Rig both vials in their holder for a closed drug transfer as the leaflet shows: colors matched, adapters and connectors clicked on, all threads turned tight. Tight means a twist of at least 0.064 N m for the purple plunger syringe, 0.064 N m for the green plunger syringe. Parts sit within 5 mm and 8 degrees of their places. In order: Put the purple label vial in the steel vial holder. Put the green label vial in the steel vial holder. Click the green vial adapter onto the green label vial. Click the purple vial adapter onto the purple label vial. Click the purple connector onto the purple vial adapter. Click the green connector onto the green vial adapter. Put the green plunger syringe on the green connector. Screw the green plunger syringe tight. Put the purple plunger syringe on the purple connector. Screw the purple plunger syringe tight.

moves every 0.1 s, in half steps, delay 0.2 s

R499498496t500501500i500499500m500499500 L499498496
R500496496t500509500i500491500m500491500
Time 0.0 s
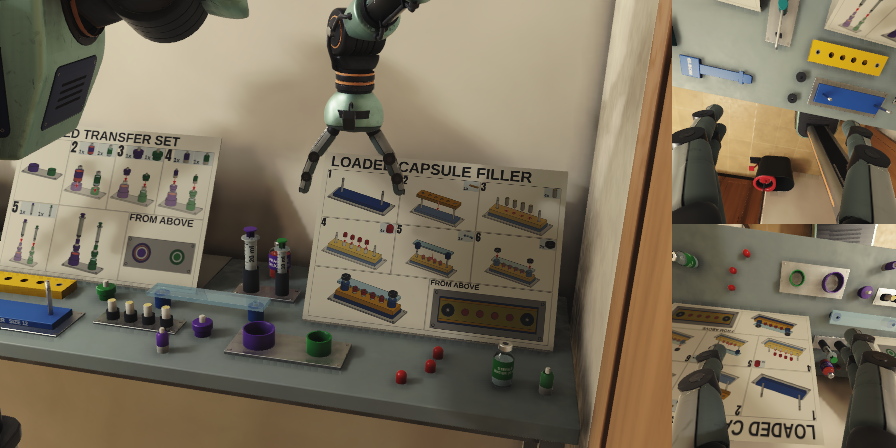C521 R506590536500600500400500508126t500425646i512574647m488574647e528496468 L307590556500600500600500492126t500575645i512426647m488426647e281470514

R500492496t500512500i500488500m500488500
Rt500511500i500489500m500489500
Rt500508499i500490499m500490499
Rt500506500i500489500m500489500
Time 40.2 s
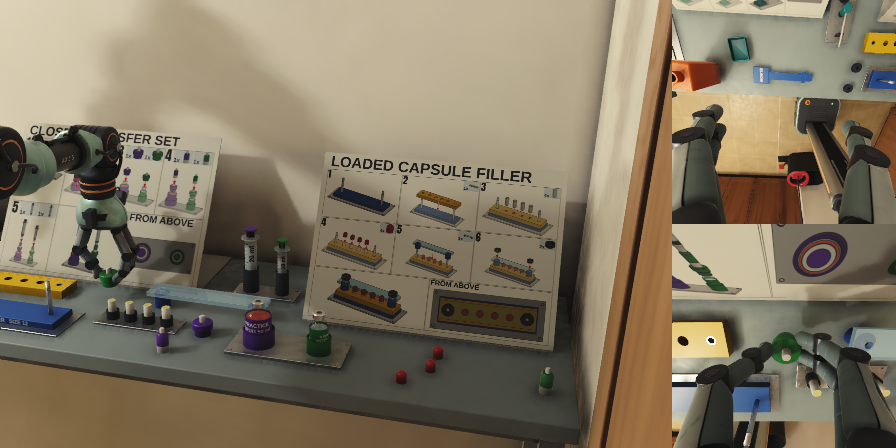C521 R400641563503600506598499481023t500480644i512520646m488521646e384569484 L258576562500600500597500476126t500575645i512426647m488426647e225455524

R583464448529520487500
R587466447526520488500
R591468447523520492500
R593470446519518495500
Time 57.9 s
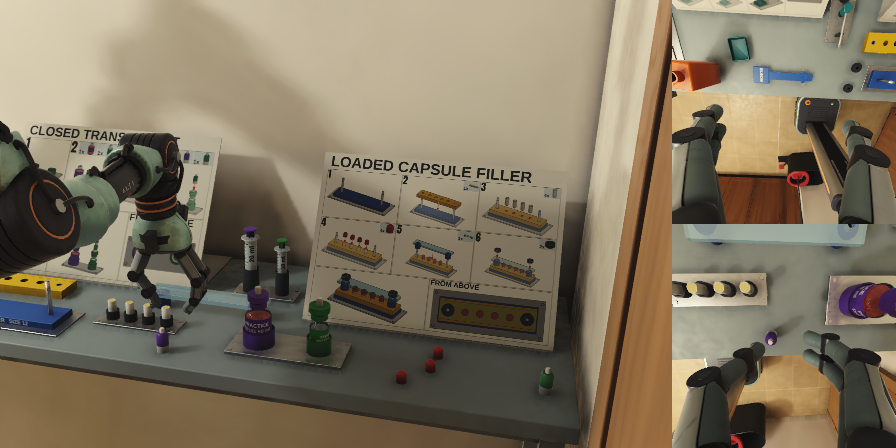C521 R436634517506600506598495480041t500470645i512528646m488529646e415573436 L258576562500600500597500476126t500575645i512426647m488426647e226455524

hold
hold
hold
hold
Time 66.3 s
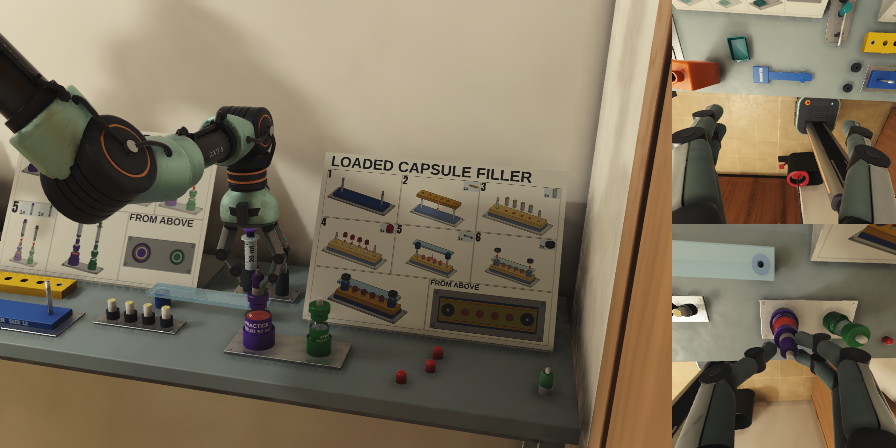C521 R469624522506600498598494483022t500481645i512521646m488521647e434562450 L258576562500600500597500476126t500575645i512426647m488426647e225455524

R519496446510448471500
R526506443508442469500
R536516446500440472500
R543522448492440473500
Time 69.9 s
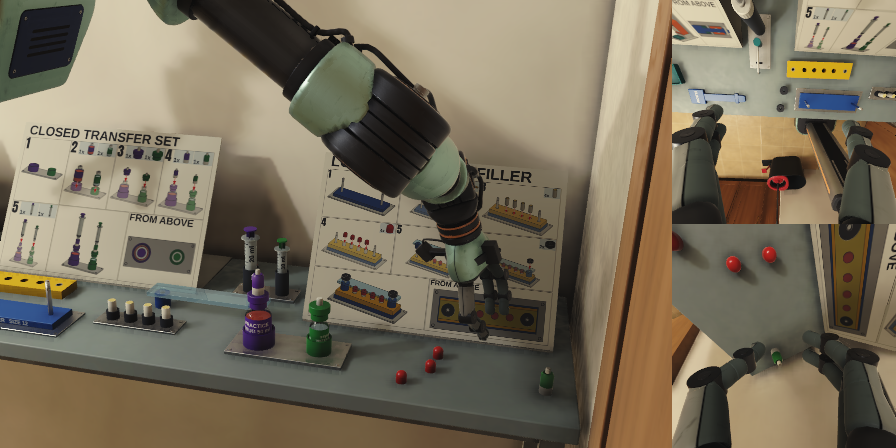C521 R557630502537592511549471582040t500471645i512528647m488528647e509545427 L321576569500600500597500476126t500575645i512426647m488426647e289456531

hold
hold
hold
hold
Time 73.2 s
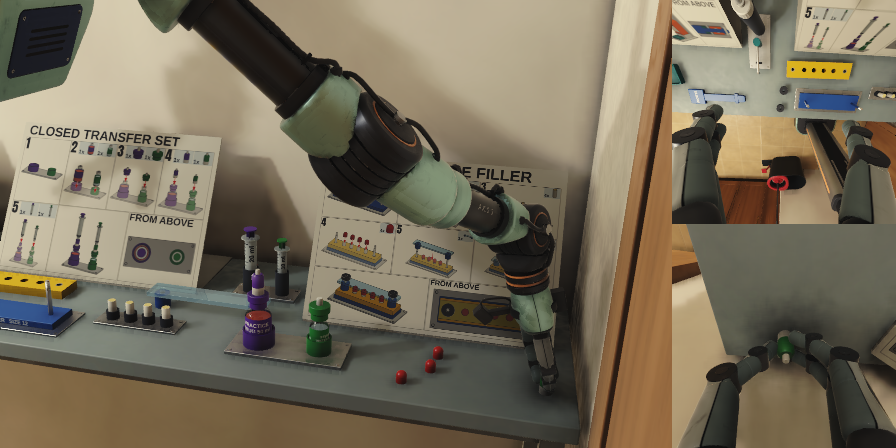C521 R578648490527596498508500600011t500485647i512513648m488514647e506554448 L322576569500600500597500476126t500575645i512426647m488426647e289455531

hold
hold
Ri500475487
Rt500528483
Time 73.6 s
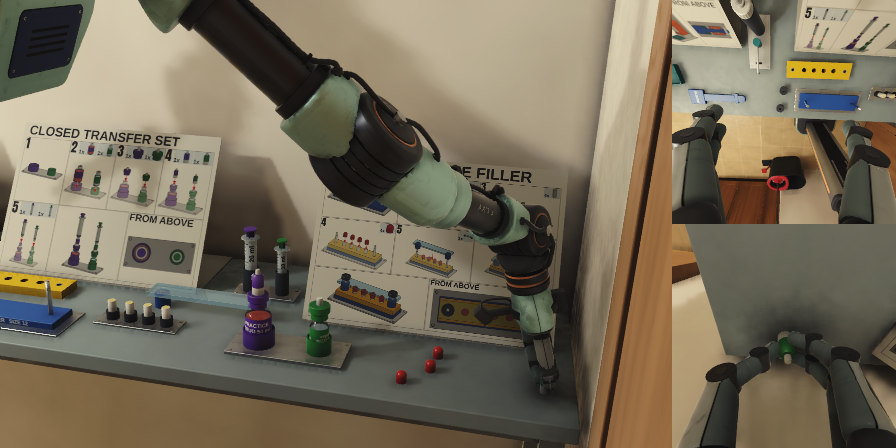C521 R578648491527596498508500600006t500488644i512512646m488512646e506554448 L322576569500600500597500476126t500575645i512426647m488426647e289455531

R499496498
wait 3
R497478497
R492460501499498498500
R464462511502486493500
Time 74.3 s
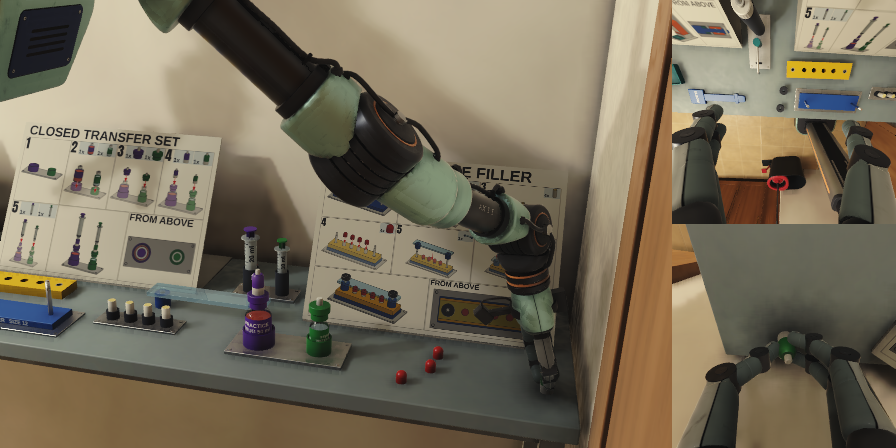C521 R578648491527596498508500600006t500488644i512512646m488512646e506554448 L322576569500600500597500476126t500575645i512426647m488426647e289455531

R432476523507476489500
R409482529508470488500
R400478535507466489500
R400474535504466492500
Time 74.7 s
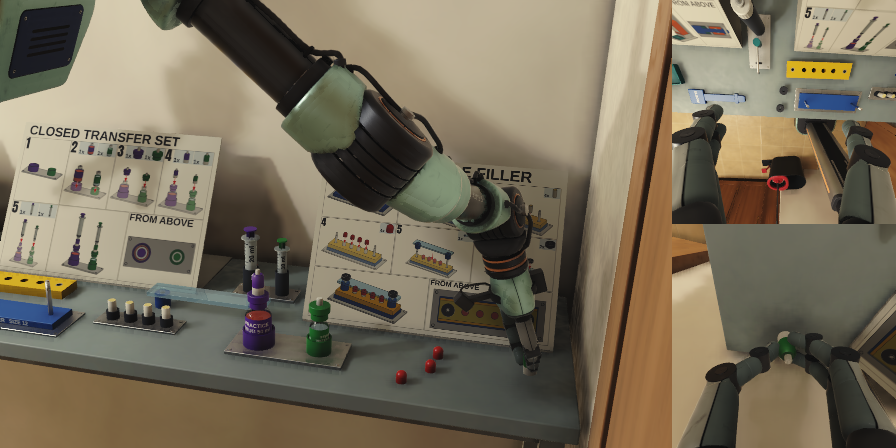C521 R569641494533594504496497600006t500488644i512512646m488512646e507552436 L322576569500600500597500476126t500575645i512426647m488426647e289455531

R402472534502466493500
R404470533500468496500
R405468531499468498500
R404464529498468501500
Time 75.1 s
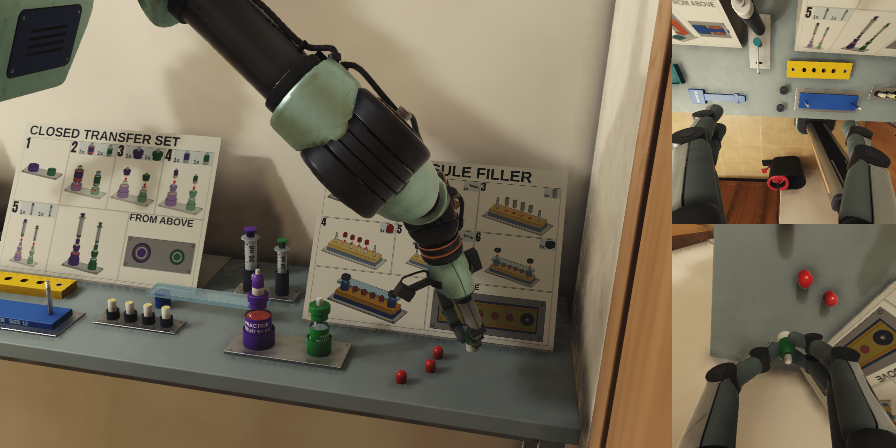C521 R549636502537592514472496596006t500488644i512512646m488512646e505549425 L322576569500600500597500476126t500575645i512426647m488426647e290455531

R405464526496470501500
R403462527494470502500
R405462525493468505500
R403460525492468507500
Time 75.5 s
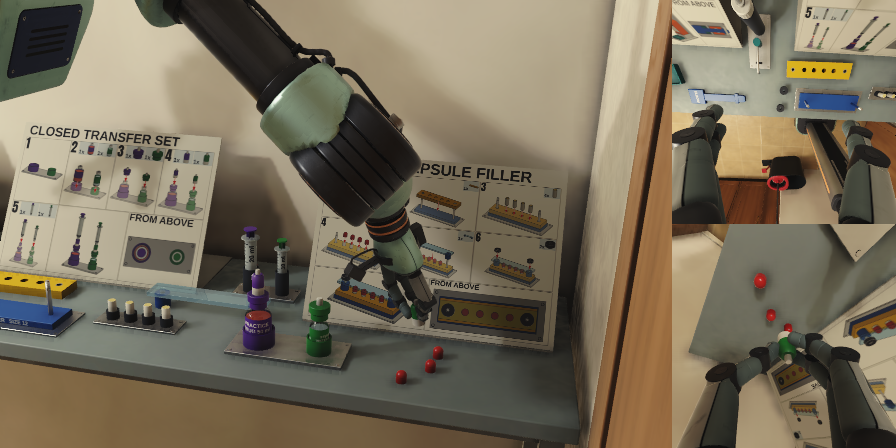C521 R529629508533592520452498588006t500488644i512512646m488512646e502550421 L322576569500600500597500476126t500575645i512426647m488426647e290455531

R405458525492468507500
R410460522492470507500
R418462520493472509500
R433470514494478507500
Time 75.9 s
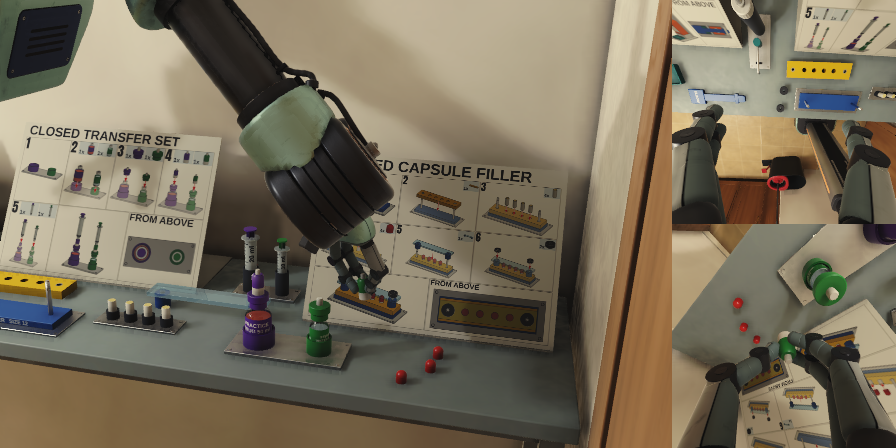C521 R509621514525595521433501575006t500488644i512512646m488512646e496556422 L322576569500600500597500476126t500575645i512426647m488426647e290455531

R452480509497486503500
R474490505499492503500
hold
R501498497
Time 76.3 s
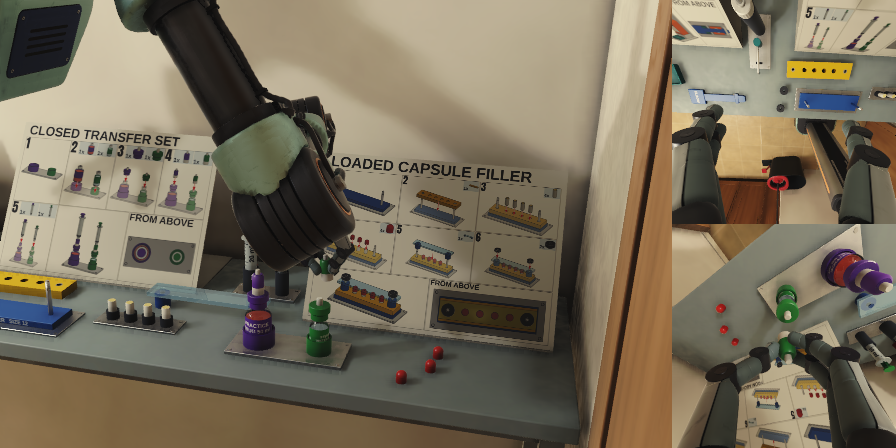C521 R496616517518596521423500564006t500488644i512512646m488512646e488564425 L322576569500600500597500476126t500575645i512426647m488426647e290455531

hold
R501500497
R497508492502500506500
R496516489503500509500
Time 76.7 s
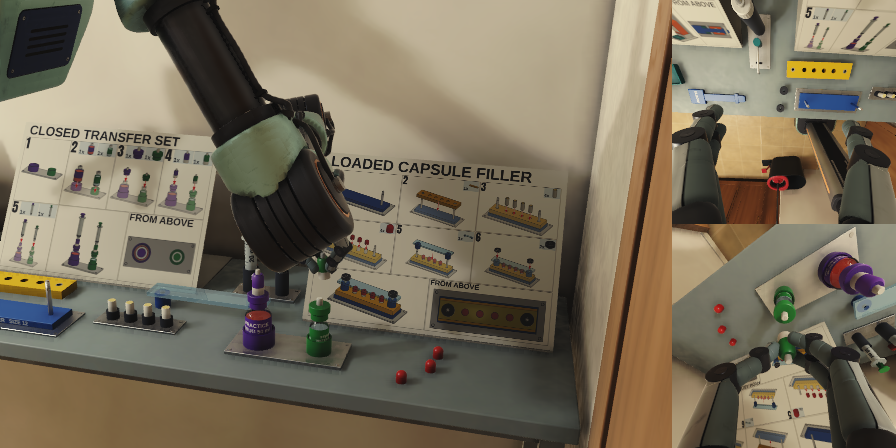C521 R496616517517596521423500564006t500488644i512512646m488512646e488564425 L322576569500600500597500476126t500575645i512426647m488426647e290455531

R497522486502500512500
R498524488502500510500
R499522492500500506500t500527484m500476487
R499520496
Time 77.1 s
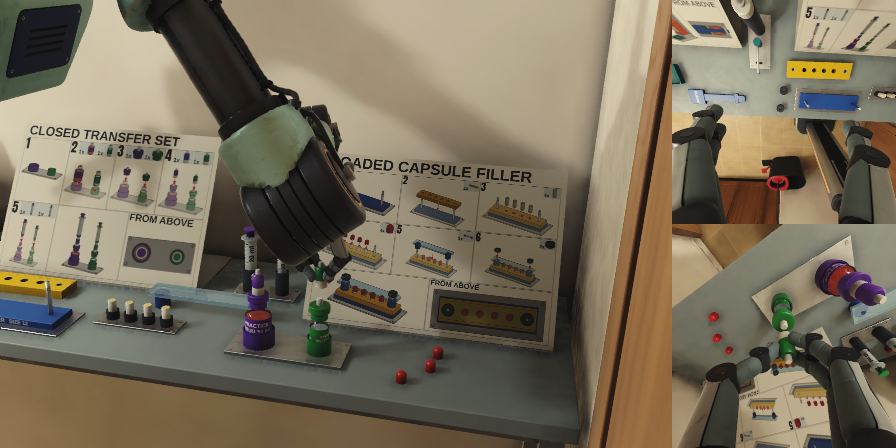C521 R495620515511597522423494564006t500488644i512512646m488512646e490562423 L322576569500600500597500476126t500575645i512426647m488426647e290455531

R498518501
R497518499
R499522496
R498530494
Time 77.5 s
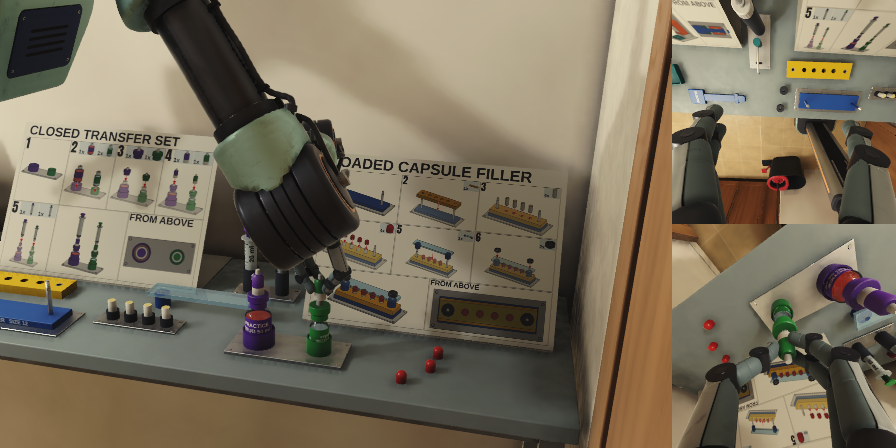C521 R495624515509597522423493564006t500488644i512512646m488512646e489562422 L322576569500600500597500476126t500575645i512426647m488426647e290455531

R500532494
R499534492t500529483i500476488m500477489
R501528491
hold
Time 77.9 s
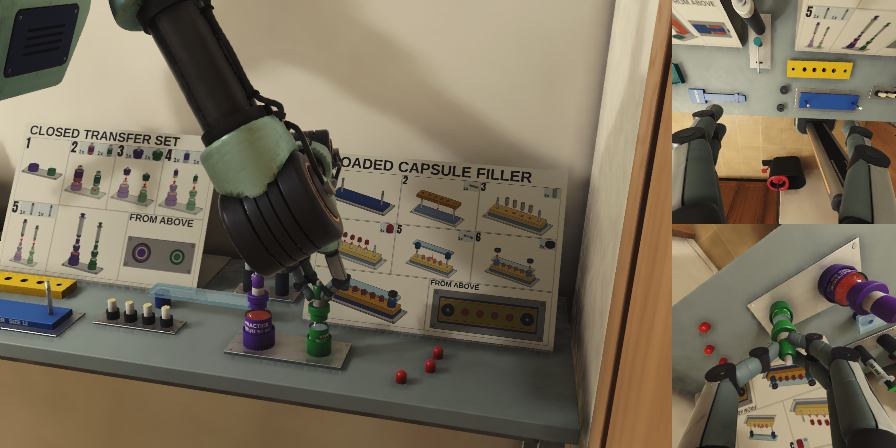C521 R494627515510597524423492563006t500488644i512512646m488512645e486564422 L321576569500600500597500476126t500575645i512426647m488426647e290455532

R504522492
R504514494
R504508494
R503502497
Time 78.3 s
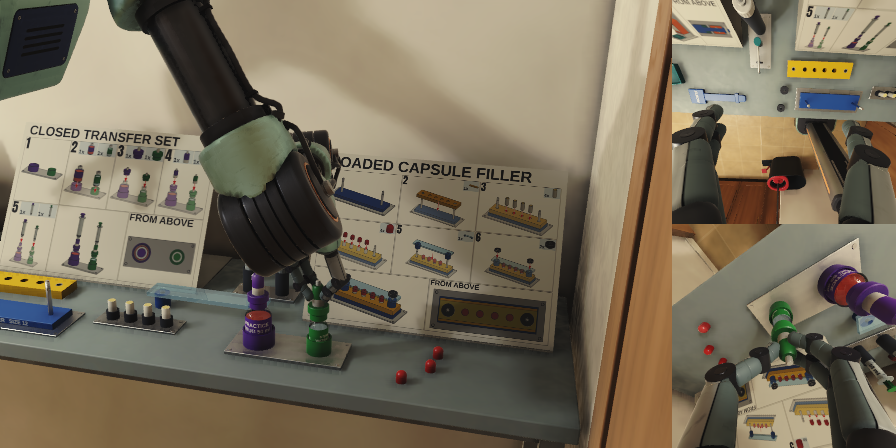C521 R494627515510597524423492563006t500489644i512512646m488512646e486564422 L321576569500600500597500476126t500575645i512426647m488426647e290455532

hold
hold
hold
hold
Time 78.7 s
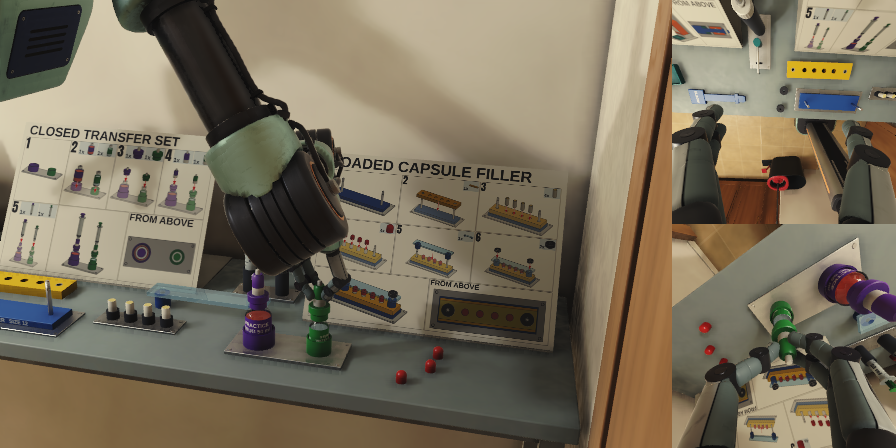C521 R495627515509597523423492564006t500489644i512512646m488512646e486564422 L322576569500600500597500476126t500575645i512426647m488426647e290455531

R500502496t500522489i500481492m500482492
Rt500508497i500493498m500494498
Rt500499500i500501500m500501500
R501502497t500498500i500502500m500502500
Rt500497500i500503500m500503500
Rt500497500i500503500m500503500
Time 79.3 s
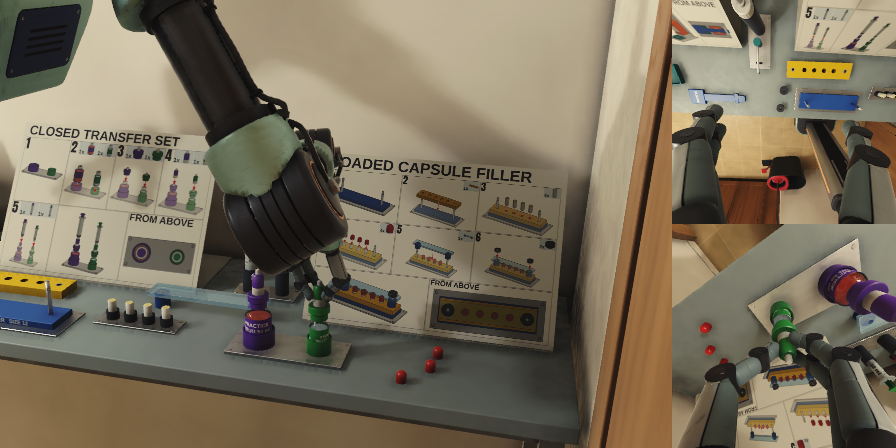C521 R495627515509597523423492564009t500487644i512513647m488514646e486564422 L322576569500600500597500476126t500575645i512426647m488426647e290455531

hold
R500492496t500495500i500506500m500505500
R499472492t500486501i500514500m500513500
R493450494502502499500t500483501i500517500m500516500
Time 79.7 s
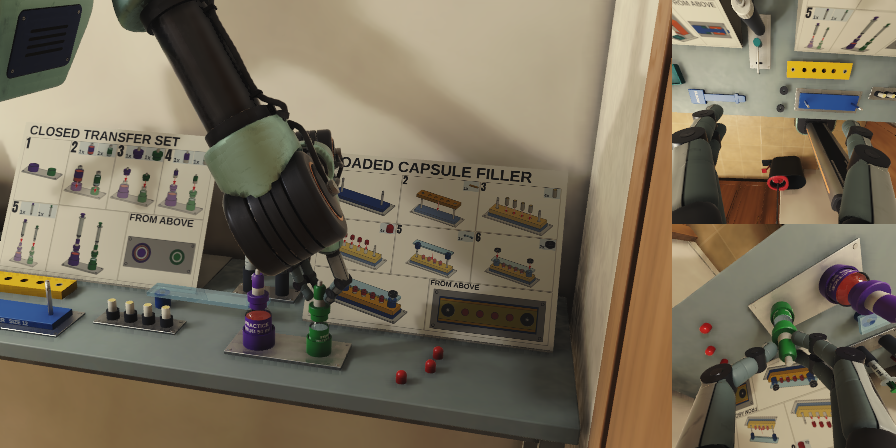C521 R495627515509597522423493564015t500484644i512516647m488517646e486564422 L322576569500600500597500476126t500575645i512426647m488426647e290455531

R482434509506510500500t500486501m500513500
R471432532511520500500
R464446564515530501500
R459468585516538503500
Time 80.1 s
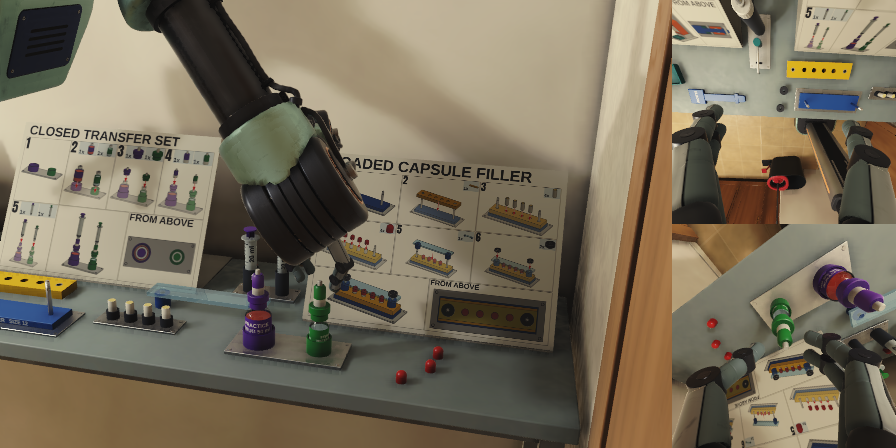C521 R493619515510597524425492566046t500468645i512532647m488531646e491561421 L322576569500600500597500476126t500575645i512426647m488426647e290455531

R455482598515542507500t500499500
R456488599514542508500
R459494596512542510500
R461498597511546513500
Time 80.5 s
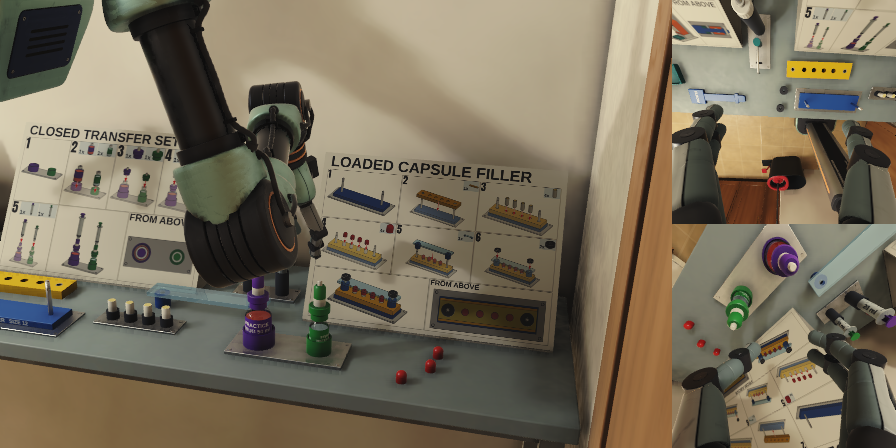C521 R486611531515594531444482581052t500465646i512534647m488534646e471575436 L322576569500600500597500476126t500575645i512426647m488426647e290455531

R465502596506552517500
R468504593504556522500
R475506584496560525500
R486510565490562525500
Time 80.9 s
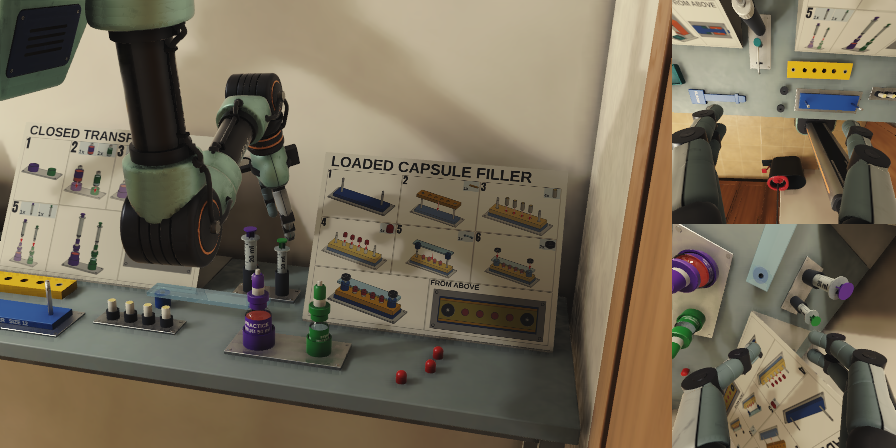C521 R478610552517593532475473593052t500465646i512534647m488534646e450580459 L322576569500600500597500476126t500575645i512426647m488426647e289455531

R498512546484560525500
R508522527478560527500
R517536511475556524500
R517548500476548517500
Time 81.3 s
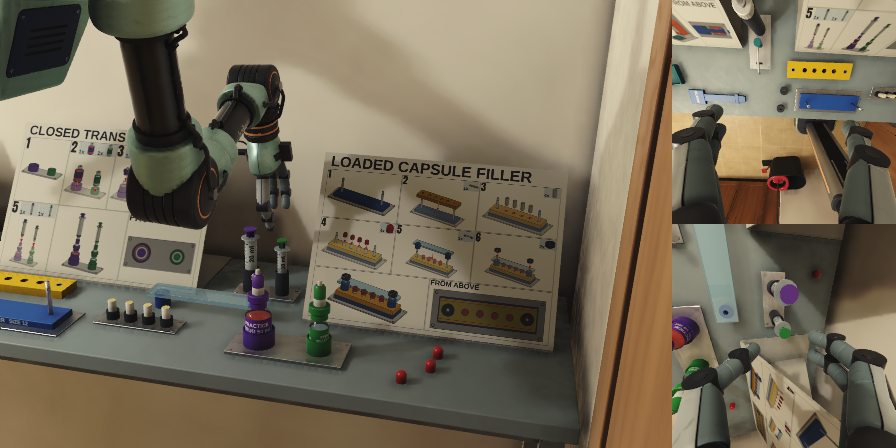C521 R474613567511598519522479595052t500465646i512534647m488534646e449575480 L322576569500600500597500476126t500575645i512426647m488426647e289455531

R511550500483534511500
R504540500491518505500
R500522500499508503500
R499506498
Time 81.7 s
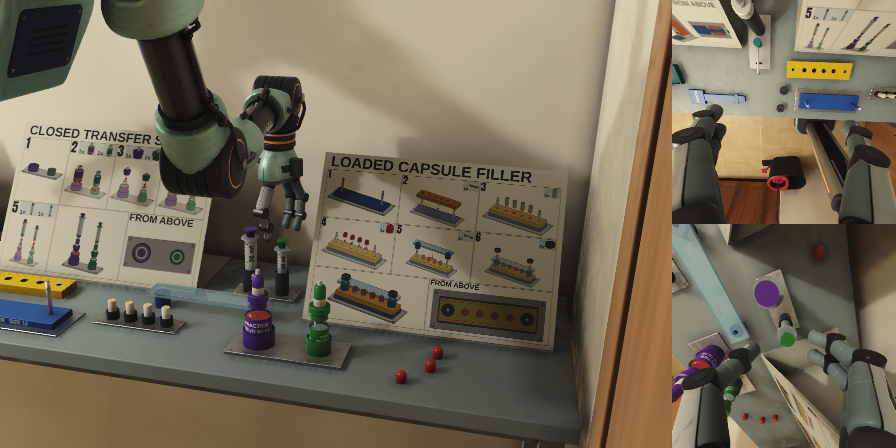C521 R476622568501600500554499584052t500465646i512534647m488534646e456569490 L322576569500600500597500476126t500575645i512426647m488426647e289455531

hold
hold
hold
hold
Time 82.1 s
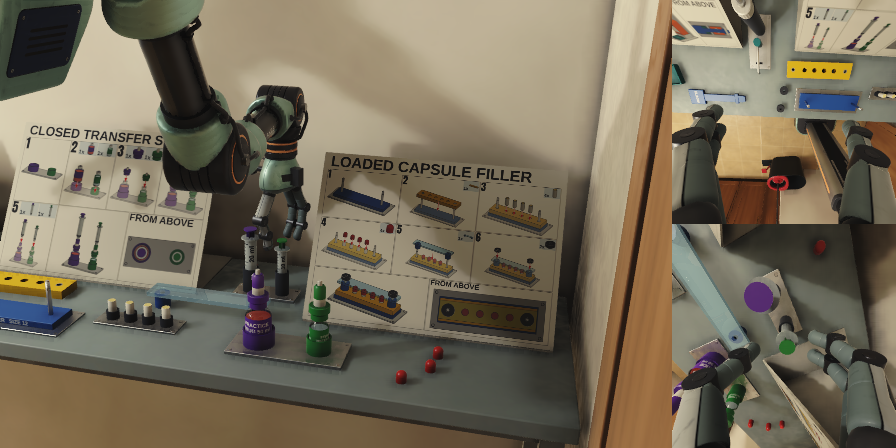C521 R476625569500600500557500582052t500465646i512534647m488534646e457569491 L322576569500600500597500476126t500575645i512426647m488426647e289455531

R504500499
hold
hold
hold
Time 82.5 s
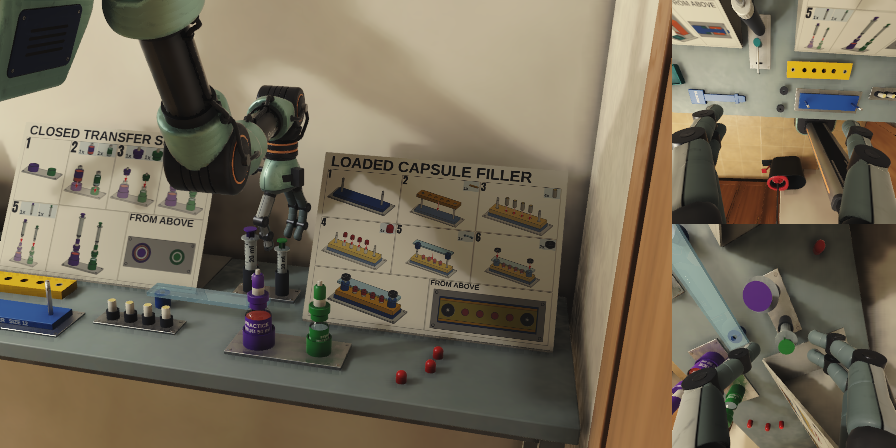C521 R477625569500600500557500582052t500465646i512534647m488534646e457569491 L322576569500600500597500476126t500575645i512426647m488426647e289455531

R501512497t500505500i500495500m500495500
R499526498
R499534496500498500500t500505500i500495500
R499534496t500505500i500495500m500495500
R499534496t500505500i500495500m500495500
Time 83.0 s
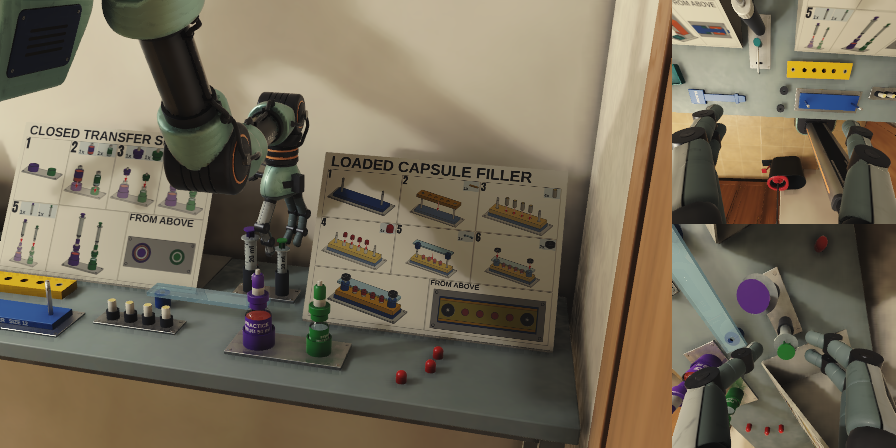C521 R476629569500600500557500582045t500468646i512531647m488530646e457568491 L322576569500600500597500476126t500575645i512426647m488426647e289455531

R499528496t500505500i500495500m500495500
R499520498t500505500i500495500m500495500
R501512497t500505500i500495500m500495500
R501506497t500505500i500495500m500495500
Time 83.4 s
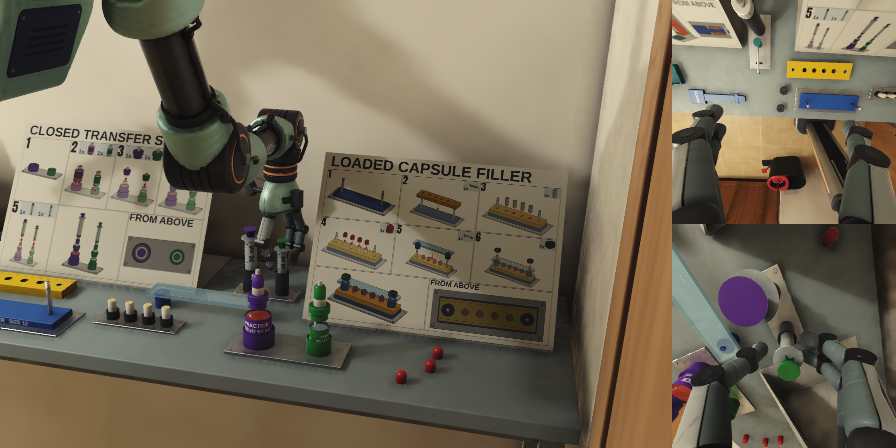C521 R476635569500600500557500582034t500474646i512525647m488525646e457568491 L322576569500600500597500476126t500575645i512426647m488426647e289455531

Rt500505500i500495500m500495500
R501500497t500505500i500495500m500495500
Rt500505500i500495500m500495500
Rt500505500i500495500m500495500
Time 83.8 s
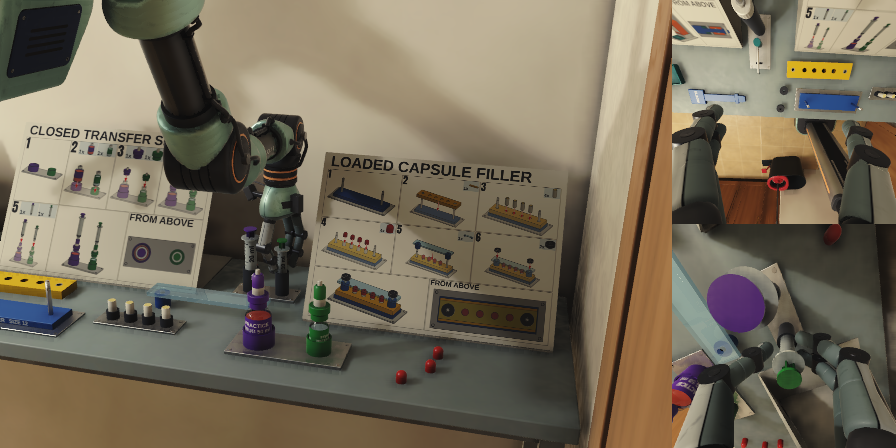C521 R476637569500600500557500582022t500480646i512519647m488519646e457568492 L322576569500600500597500476126t500575645i512426647m488426647e289455531

Rt500505500i500495500m500495500
R501500497t500505500i500495500m500495500
Rt500504500i500495500m500495500
Rt500504498i500497499m500497499
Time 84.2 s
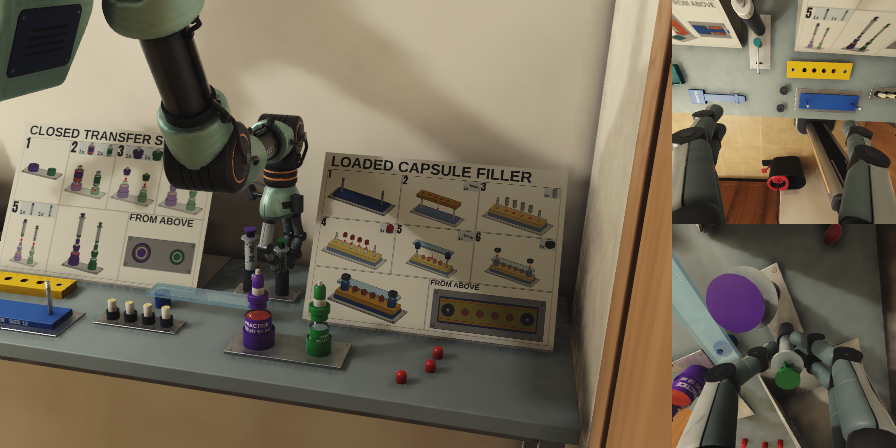C521 R476637569500600500557500582010t500486646i512514647m488514647e457568492 L322576569500600500597500476126t500575645i512426647m488426647e289455531

Rt500512494i500491496m500492496
Rt500520489i500486493m500486493
Rt500520489i500485493m500485493
R499494498t500520490i500484493m500485494
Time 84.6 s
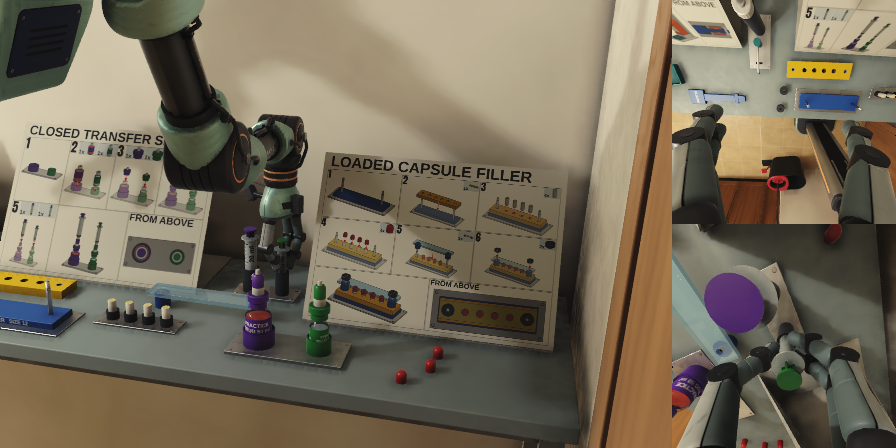C521 R476637569500600500557500582005t500489645i512512646m488511646e457568492 L322576569500600500597500476126t500575645i512426647m488426647e289455531

R499476498
R500454496
R502442493504494499500
R501442487508482497500
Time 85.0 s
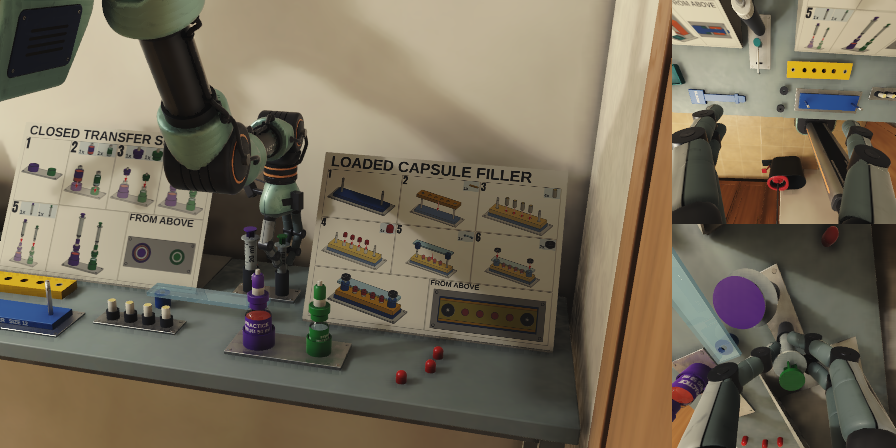C521 R476634569500600500557500582004t500490644i512511646m488511646e457568491 L322576569500600500597500476126t500575645i512426647m488426647e289455531

R502454476514462493500
R505470466521446488500
R506480459522436484500
R508482459518432480500
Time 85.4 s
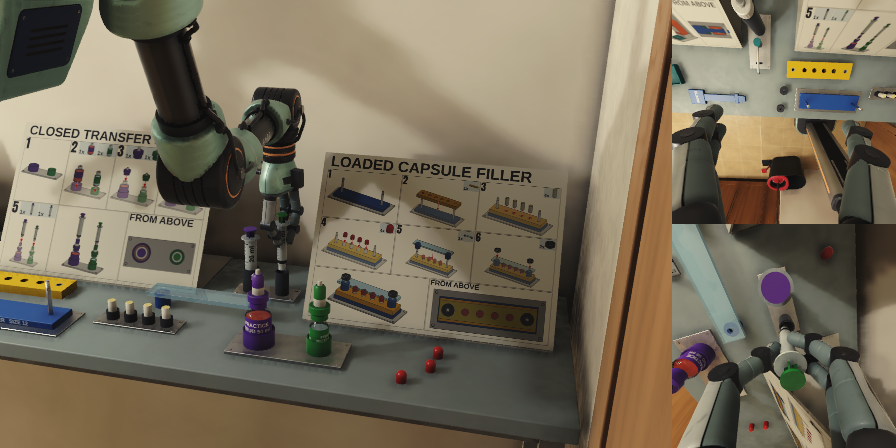C521 R476624566503600508540491591004t500490644i512511646m488511646e456572486 L322576569500600500597500476126t500575645i512426647m488426647e289455531

R508482459514432480500
R508482459509432479500
R509480460507432478500
R511480460504432477500
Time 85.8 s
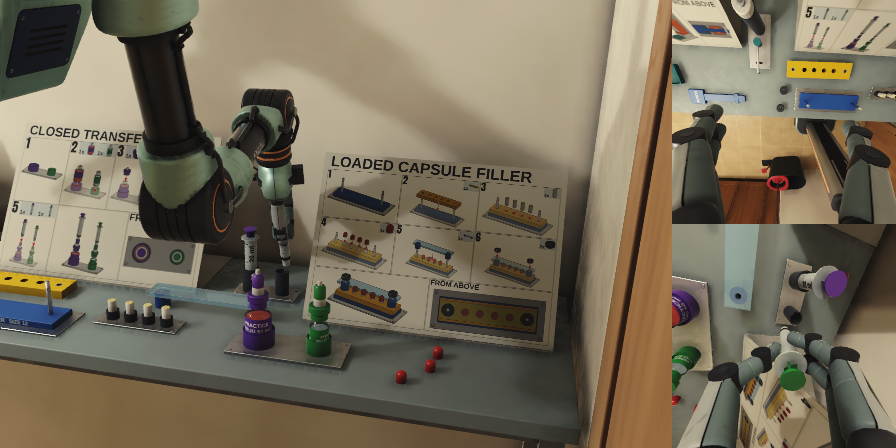C521 R478620558509597524491477597004t500490644i512511646m488511646e454578470 L322576569500600500597500476126t500575645i512426647m488426647e289455531

R513480459502432476500
R510478458499432475500
R512478457497432475500
R513480459494432477500
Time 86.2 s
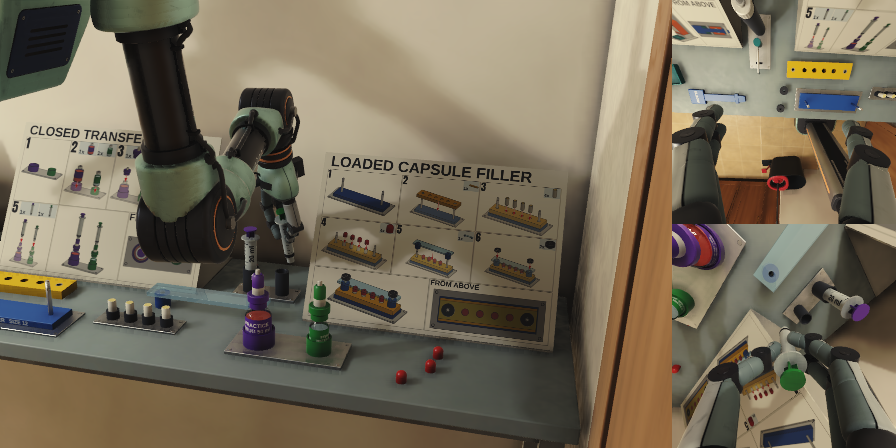C521 R480616550512594531443480580004t500490644i512511646m488511646e456580457 L322576569500600500597500476126t500575645i512426647m488426647e289455531

R513480459491432476500
R513478461489432476500
R513478461488432479500
R513480461486434480500
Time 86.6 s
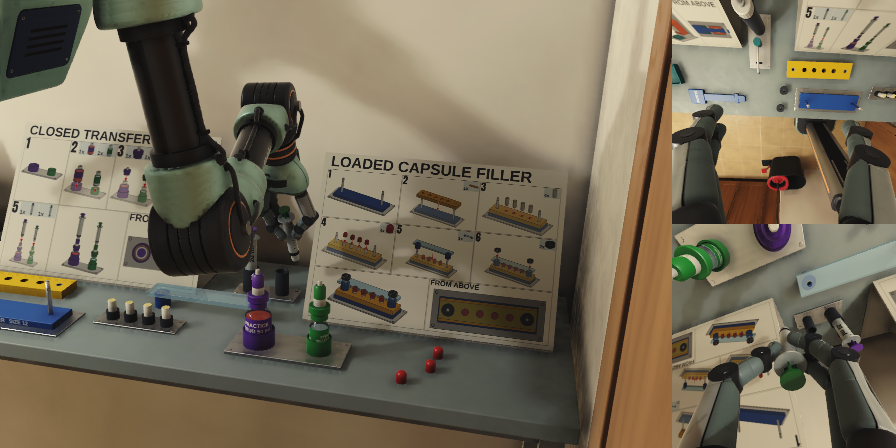C521 R482612542512594533410496544004t500490644i512511646m488511646e461579448 L322576569500600500597500476126t500575645i512426647m488426647e289455531

R513480461485432482500
R513480461483432483500
R516480462482432485500
R517480464481430488500
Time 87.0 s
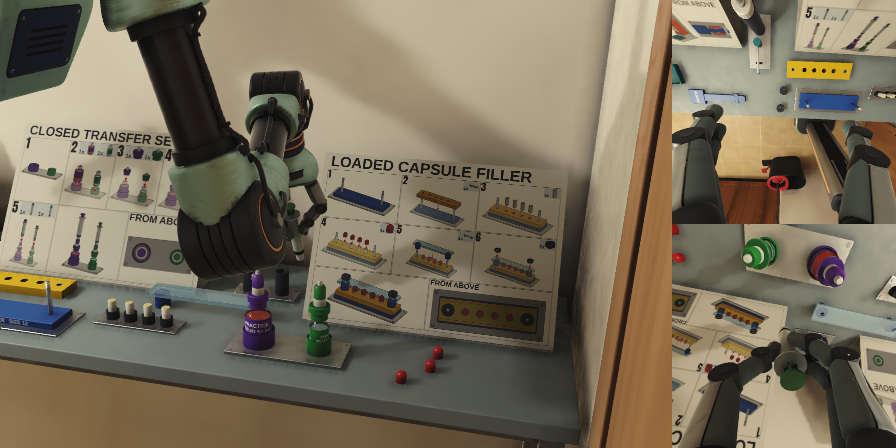C521 R485608534510595529401512496004t500490644i512511646m488511646e471576442 L322576569500600500597500476126t500575645i512426647m488426647e289455531

R517480464479430491500
R515482467478432493500
R515484467477432496500
R516486468478432498500
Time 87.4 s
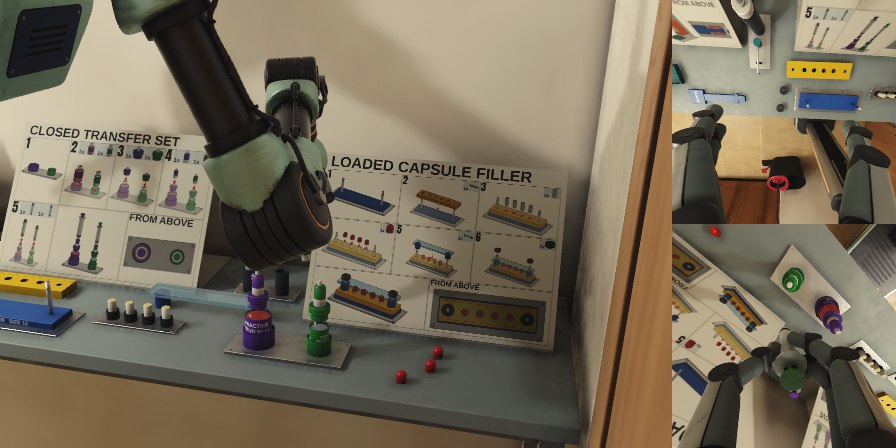C521 R488604527506598519416516448004t500490644i512511646m488511646e483571439 L322576569500600500597500476126t500575645i512426647m488426647e289455531

R514488467477432500500t500518491i500483492m500485493
R512490470479436501500
R511494477486450503500
R508498482492462503500
